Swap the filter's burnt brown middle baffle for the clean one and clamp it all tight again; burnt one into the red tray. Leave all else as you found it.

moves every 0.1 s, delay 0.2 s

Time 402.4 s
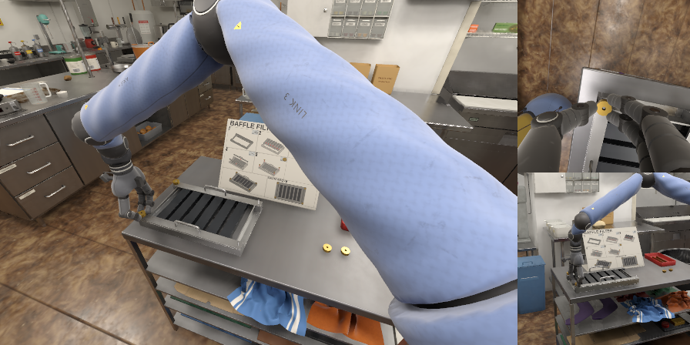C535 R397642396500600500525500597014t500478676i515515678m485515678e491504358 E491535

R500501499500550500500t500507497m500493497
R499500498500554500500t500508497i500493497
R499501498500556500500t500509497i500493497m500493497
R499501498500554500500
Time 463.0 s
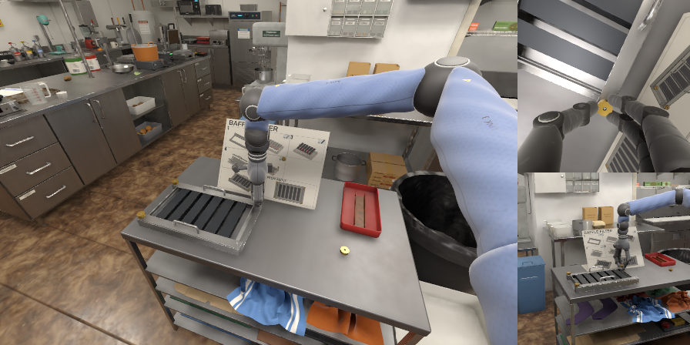C535 R499642413500600500497500600013t500480676i515516678m485515678e597533378 E491535

R496499498500476500500t500499500i500501500m500501500e494481498
R496499498500461500500t500498500i500502500m500502500e494483498
R496499499500453501500t500497500i500503500m500503500e497487498
R498499499500450501500t500496500i500504500m500503500e496491499
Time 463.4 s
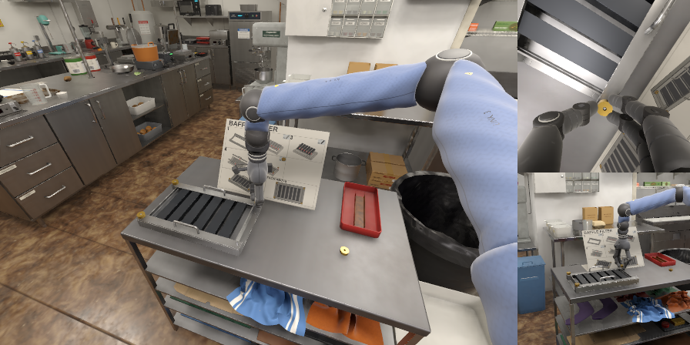C535 R499642413500600500475500597016t500479677i515517678m485516678e595526377 E491535

R498498499500448500500t500493500i500508500m500509500
R499498499500449500500t500493499m500509499e494490499
R499498499500450500500t500497500m500505500
R500498499500450501500t500502500m500501500e496489498
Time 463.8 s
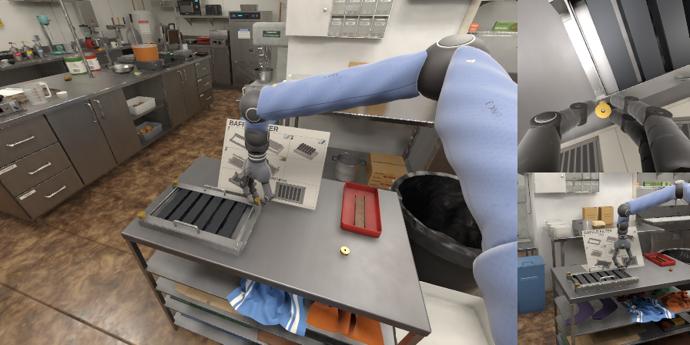C535 R498642413500600500417500556028t500472677i515523678m485523679e594521376 E491535

R500499498500450501500
R500498499500453500500
R499499499500455500500
R498499499500454500500
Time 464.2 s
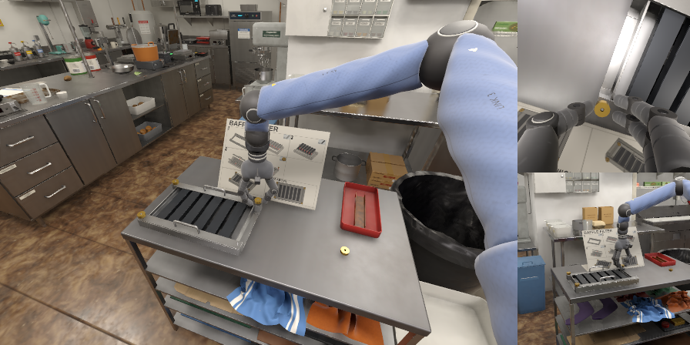C535 R498642413500600500401500487031t500473677i515526678m485526678e592516375 E491535

R500498499501452500500
R500498499501451501500
R499498499500450501500
R500499498500450500500e490488498
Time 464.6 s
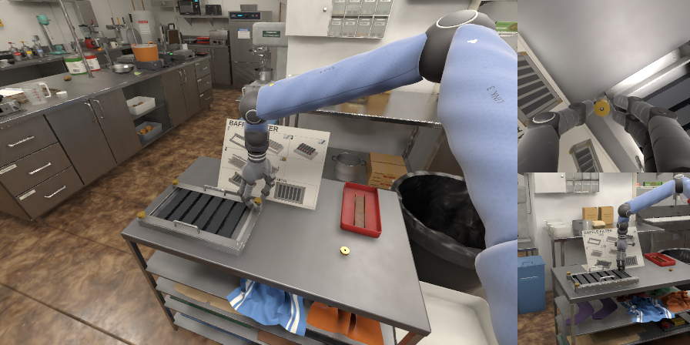C535 R498642413500600500425500434030t500473677i515526678m485526678e591513375 E491535

R499498499501451500500
R499498499501450500500e490486497
R500498499500449500500
R500498499500449500500e490487497
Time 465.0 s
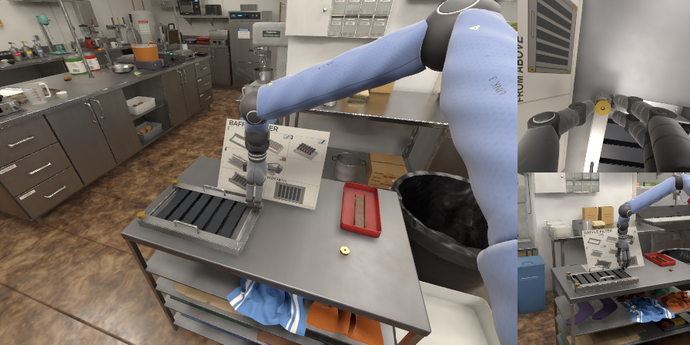C535 R498642413500600500488500401030t500473677i515526678m485526678e588507373 E491535

R500499499500448500500
R499498499500447501500e489483495
R499498499500447501500
R500498499501448501500
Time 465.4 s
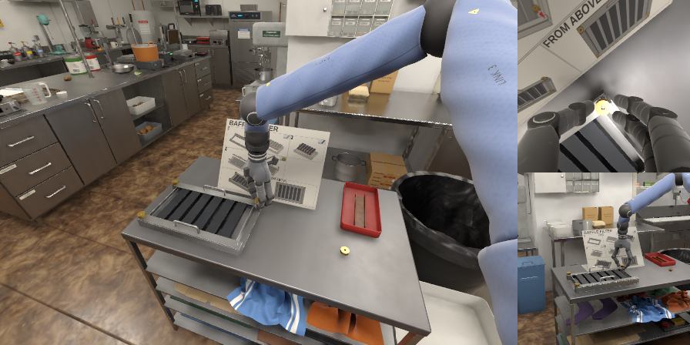C535 R498642413500600500566500425030t500473677i515526678m485526678e583499371 E491535

R499498499500448500500
R500498499500448500500e486485495
R499498499500448500500
R500498499500447501500
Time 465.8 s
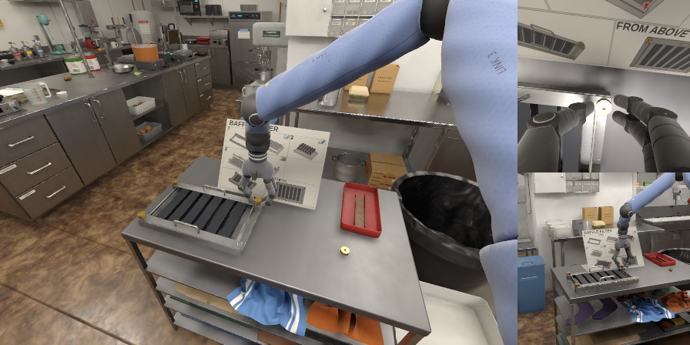C535 R498642413500600500598500482030t500473677i515526678m485526678e579494369 E491535

R500498499500448501500e485486494
R500499499500448500500
R499498499501448500500
R499498498500449501500
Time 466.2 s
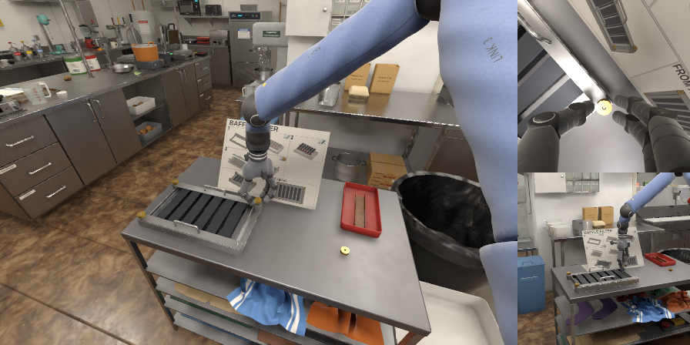C535 R499642413500600500583500555030t500473677i515526678m485526678e573486366 E491535

R500498499500454501500
R500498499500472500500
hold
hold
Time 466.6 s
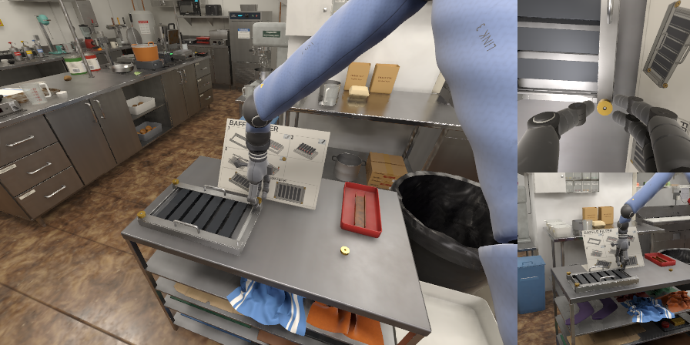C535 R499642413500600500520500598030t500473677i515526678m485526678e565480363 E491535

Rt500501500i500499500m500499500
R499499499t500505500i500495500m500494500e506508505
R499499500t500505500e510511507
R499499500501501500500t500505500i500495500m500494500e511512507
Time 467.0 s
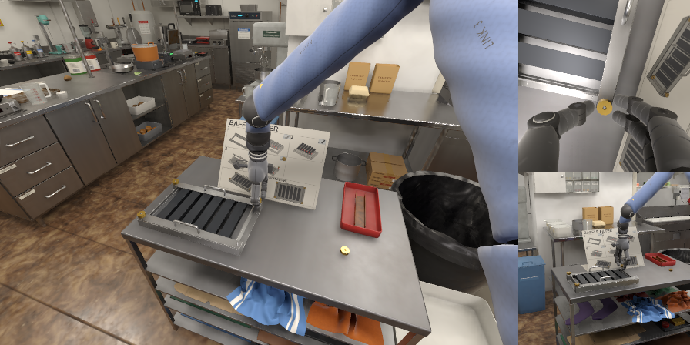C535 R499642413500600500517500599029t500474677i515525678m485525678e566480363 E491535

R499500499500502500500t500502500i500495500m500494500e509512506
R498499498500502500500t500501500i500495500m500494500e509512506
R499499499500503500500i500495500m500494500e509512506
R499499499500505500500i500495500m500500499e507510505
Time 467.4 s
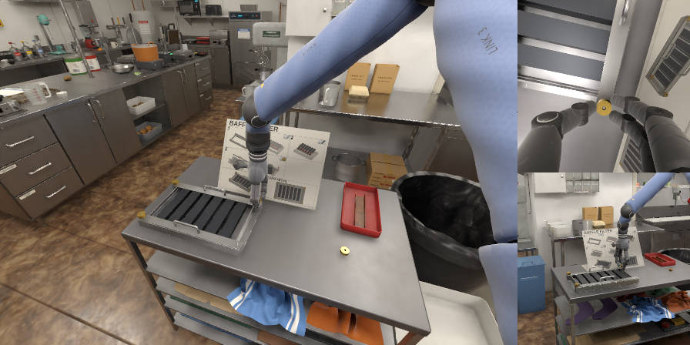C535 R498642413500600500519500598019t500477677i515519678m485518678e570484365 E491535

R499499499500509500500i500495500
R499499498500521499500t500504499i500499500m500496499
R499499498500534499500t500508497i500497498m500493498
R500499499500545500500t500510496i500495497m500490497
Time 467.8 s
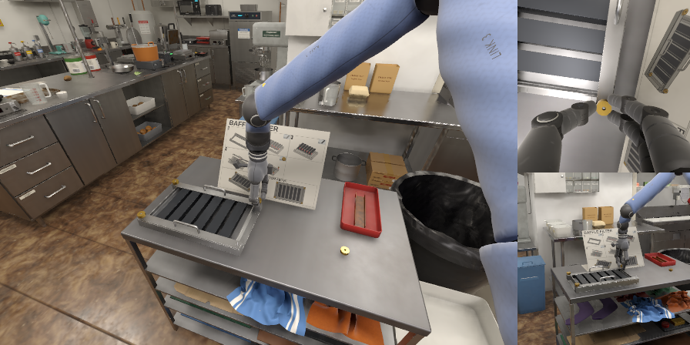C535 R498642413500600500530500596017t500477677i515515679m485517678e573487366 E491535

R500499499500550500500t500511496i500492497m500489497
R500499499500553499500t500512496i500492497m500489497e512519508
R499499498500553499500
R499499498500553499500m500490496e511518507
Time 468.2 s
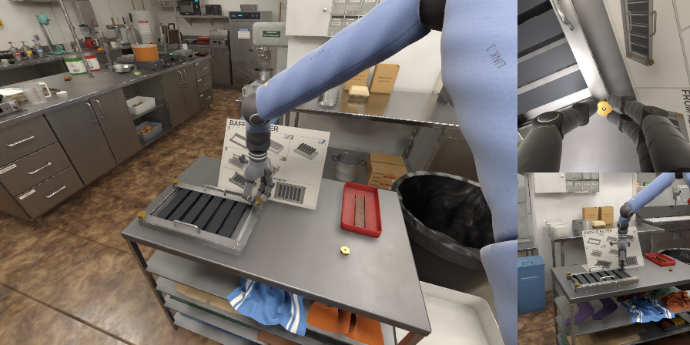C535 R499642413500600500582500558013t500479677i515514678m485515678e580494369 E491535

R500499498500552500500
R499499498500551500500
R500499498500551499500e509518506
R499499498500551499500
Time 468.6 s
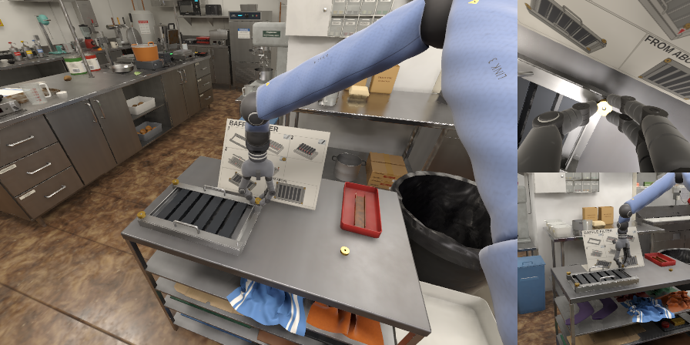C535 R499642413500600500599500486013t500479677i515514678m485515678e585501371 E491535

R499499498500550499500e507517505
R499499498500551500500
R499499498500551500500e507518505
R499499498500550500500
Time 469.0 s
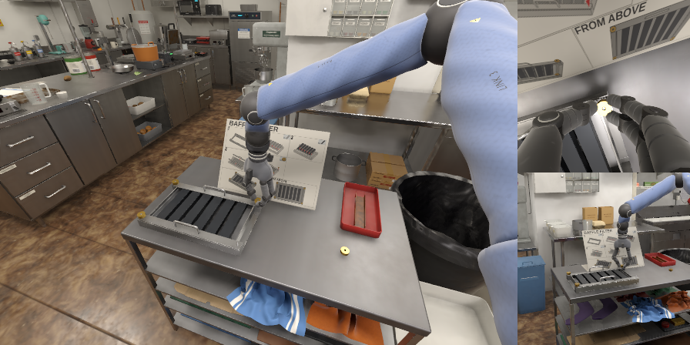C535 R499642413500600500570500429013t500479677i515514678m485515678e588506373 E491535

R499499498500551499500e506516504
R499499498499550499500
R499499498499550500500e505517504
R498499498500551500500
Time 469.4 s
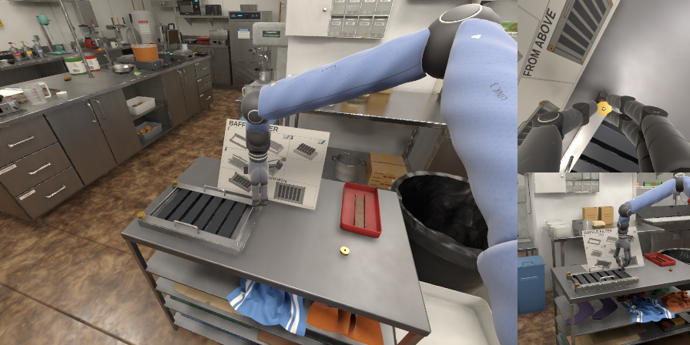C535 R499642413500600500495500400013t500479677i515514678m485515678e592514374 E491535

R498499498500551499500e504516504
R498499498500551499500
R498499499500550500500e504515503
R498499499500551500500
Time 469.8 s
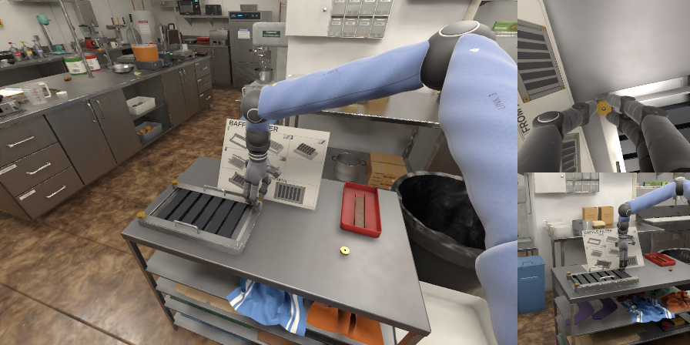C535 R499642413500600500429500429013t500479677i515514678m485515678e594520376 E491535

R498499499500551500500e504513502
R498499499500552500500
R498499499500550500500
R498499499499551500500e504514502
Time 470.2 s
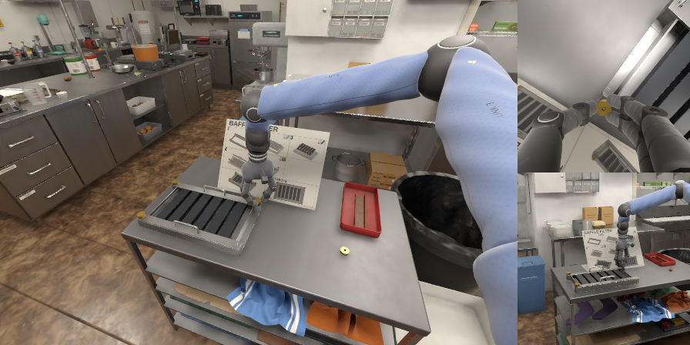C535 R499642413500600500400500495013t500479677i515514678m485515678e596525376 E491535

R498499499500551500500
R498499499500551500500
R498499499500551500500e502513502
R498499499500550500500
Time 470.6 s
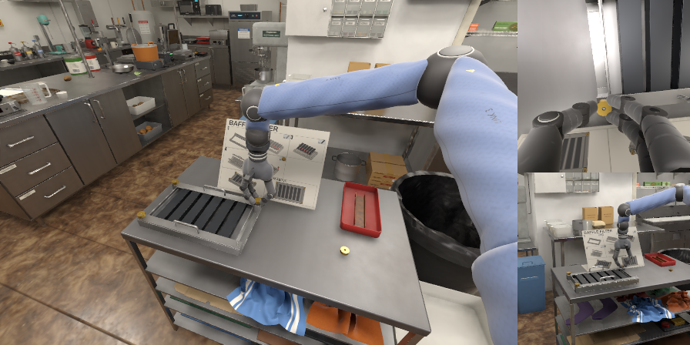C535 R499642413500600500423500564013t500479677i515514678m485515678e597530377 E491535

R498499499500551500500
R499499499500542500500e502510501
R499499499500522500500
hold
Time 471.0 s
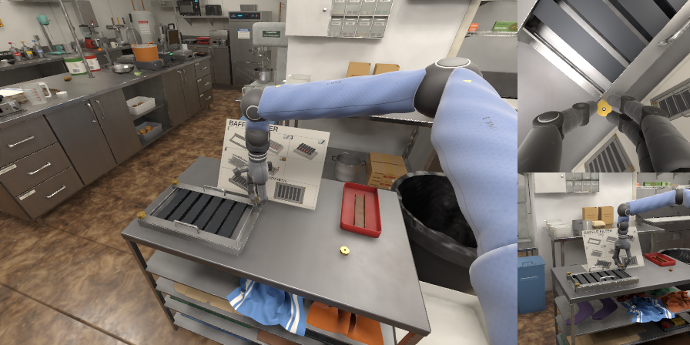C535 R499642413500600500477500597013t500479677i515514678m485515678e598534378 E491535

hold
R499499499500497500500t500510496i500495498m500492497e498497500
R499499499500492500500t500504499i500498499m500497499e497489499
R499499499500477500500t500499500i500501500m500501500e495482498
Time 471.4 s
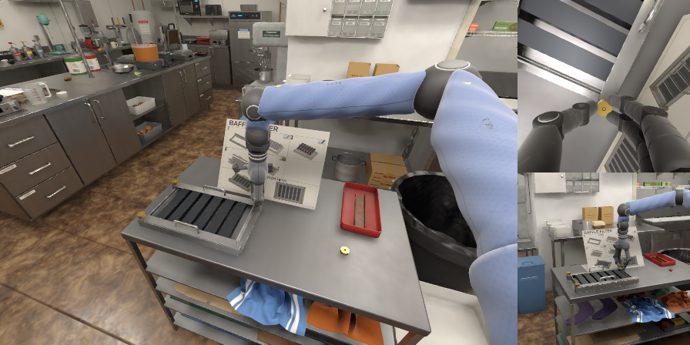C535 R499642413500600500496500600013t500479677i515514678m485515678e598533378 E491535

R499499499500462500500t500498500i500502500m500502500
R499499499500453500500t500497500i500503500m500503500e495488499
R498499498500451501500t500496500i500504500m500504500
R499498498500450501500t500494500i500509500m500510500e497488498
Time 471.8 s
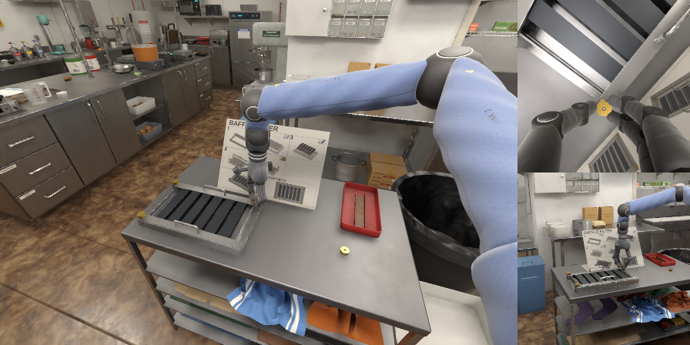C535 R499642413500600500458500591017t500476677i515516678m485517678e596526377 E491535

R499498499501449500500t500495499m500510499
R499498499501450500500t500499499m500507499
R499498499500450500500t500502500m500502500e496491499
R500498499500450500500
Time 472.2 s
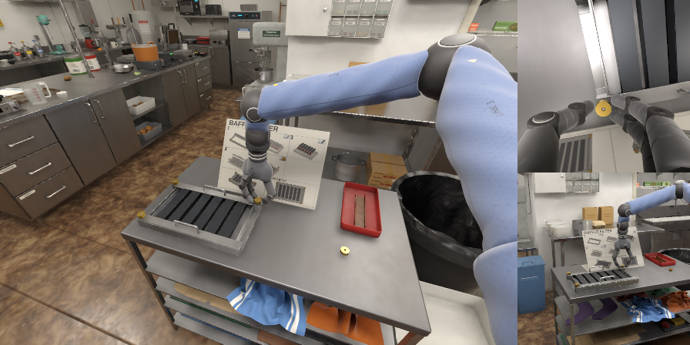C535 R498642413500600500408500540032t500470677i515524678m485526678e594521376 E491535

R499498499500452500500m500498500e494487498
R499499499500455500500m500499500
R499498499500454500500m500499500e498497500
R499499498500452501500
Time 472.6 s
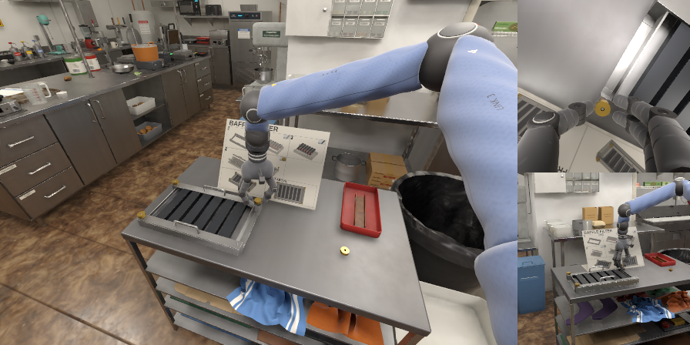C535 R499642413500600500402500479031t500473677i515525678m485527678e593517375 E491535

R499499499500450501500
R499498499501450500500e492488498
R499498499501449500500
R499498499500450500500e492485497
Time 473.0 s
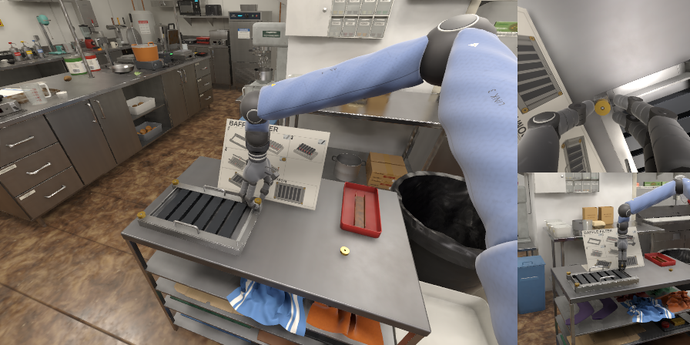C535 R498642413500600499446499416030t500473677i515525678m485526678e590513374 E491535

R499499499500450500500
R500498499500450500500
R500499498500450500500e492488497
R500498499500449501500
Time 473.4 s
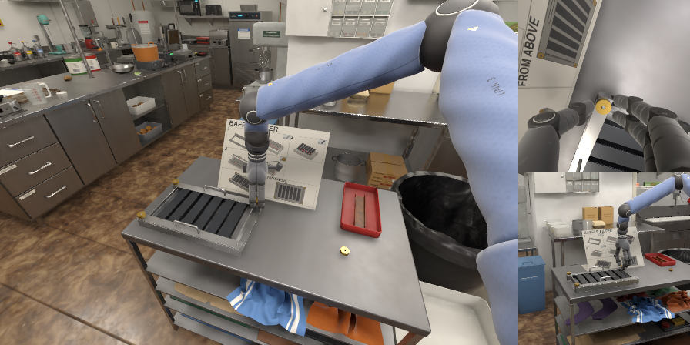C535 R498642413500600500516500401030t500473677i515525678m485526678e587507373 E491535

R500498499500448501500e490483495
R499498499500447501500
R499498499501447500500
R499498499501447500500
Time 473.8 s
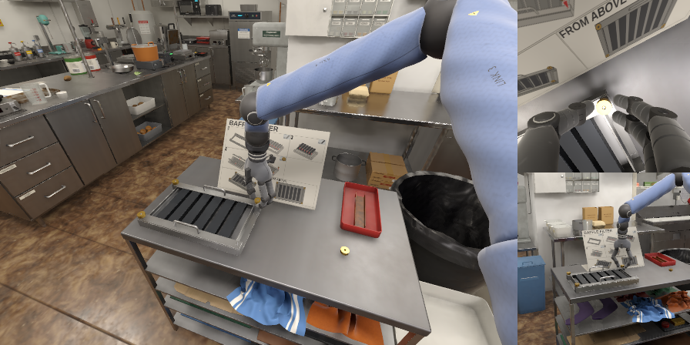C535 R498642413500600499572499431030t500473677i515525678m485526678e584501372 E491535

R499498499500447501500e488485495
R500498499500447501500
R500498499500447500500
R500498499500448500500
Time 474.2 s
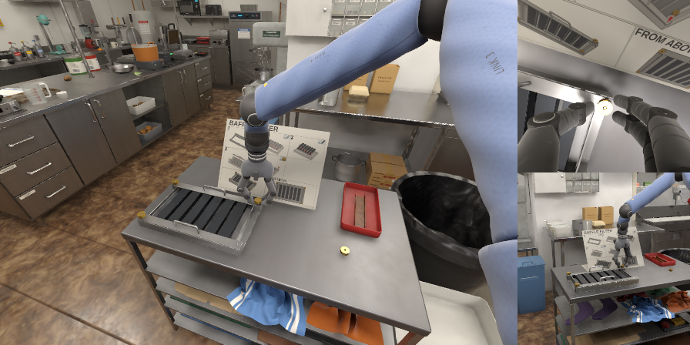C535 R498642413500600500599500510030t500473677i515525678m485526678e578492368 E491535

R499498499500448500500e484485494
R500499499500447501500
R500498499500447501500
R500498499500452500500
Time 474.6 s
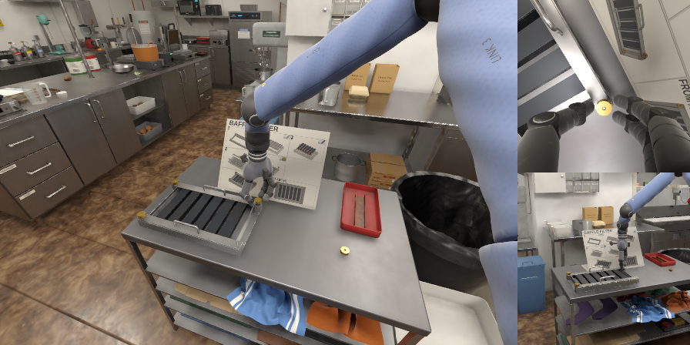C535 R498642413500600500565500576030t500473677i515525678m485526678e571485366 E491535

R499498499501471500500
hold
R500499498500499500500
hold
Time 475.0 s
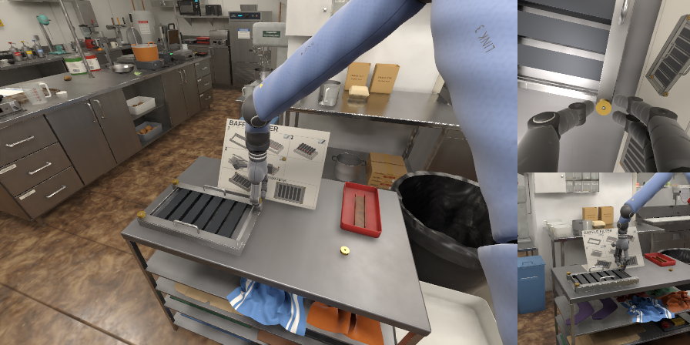C535 R498642413500600500515500599030t500473677i515525678m485526678e567481364 E491535

Rt500506499i500495500m500496500
hold
R498498499t500506500m500496500e505508505
R498498499500501500500t500499500i500495500m500496500e509511506
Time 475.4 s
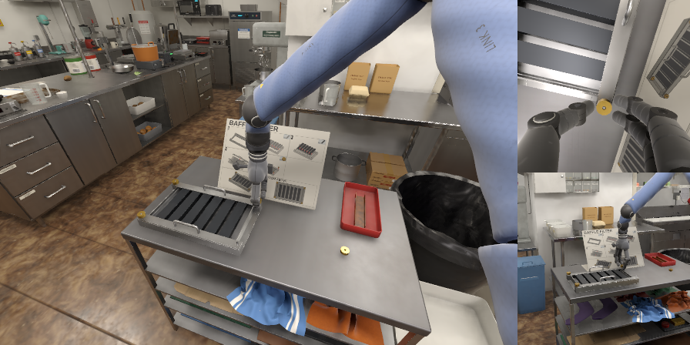C535 R498642413500600500516500599026t500475677i515523678m485524678e567481364 E491535

R499499499t500499500i500495500m500496500e510513507
R500499499500502500500m500496500e510512506
R499499499500503500500i500495500m500496500e510513506
R499499499500505500500i500501500m500495500e509514506
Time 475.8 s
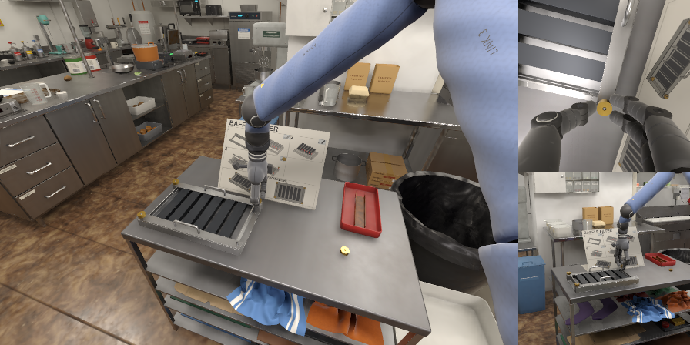C535 R498642413500600500517500599020t500476677i515518678m485520678e570484365 E491535

R498499498500510500500t500504499i500498499m500498499e514519508
R498499498500523500500t500508497i500495498m500495498e524531513
R499500498500536500500t500512496i500491497m500492497e531543516
R500500499500545500500m500491496
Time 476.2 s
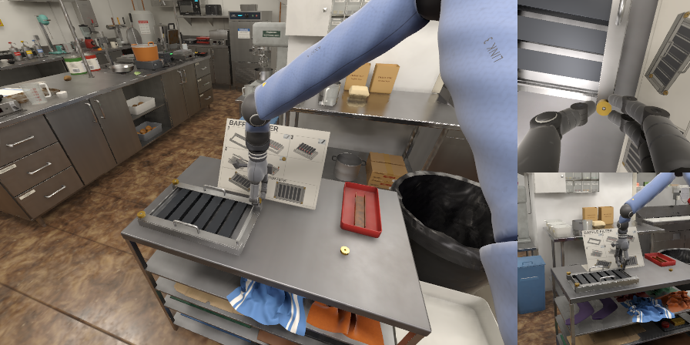C535 R498641413500600500528500596018t500477676i515517678m485518678e578492369 E491535

R500499499500549499500i500492497m500490496
R499499499500551499500t500509497m500492497
R499499498500552499500
R500499498500551500500
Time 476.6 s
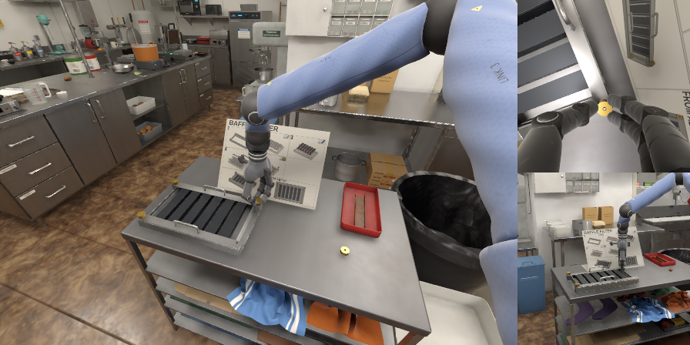C535 R498642413500600500581500559013t500480676i515514677m485517677e586504372 E491535

R500499498500551500500
R500499498499551500500e507518505
R499500497499551499500
R499499497500550499500
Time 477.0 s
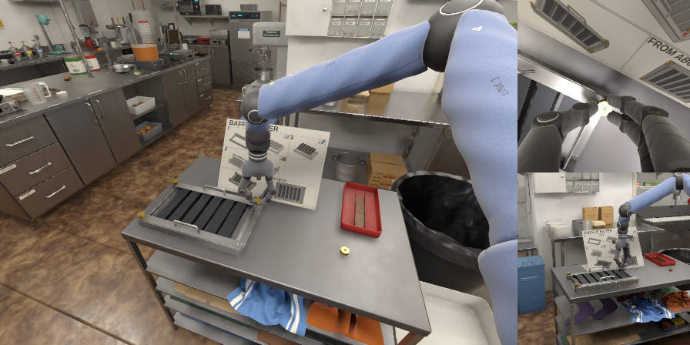C535 R499642413499600500599501489013t500479676i515514677m485517677e591511374 E491535

R499499497500549499500e506515503
R499499497500547500500e502509502
R499499497500547500500e499507502
R499499497500549500500
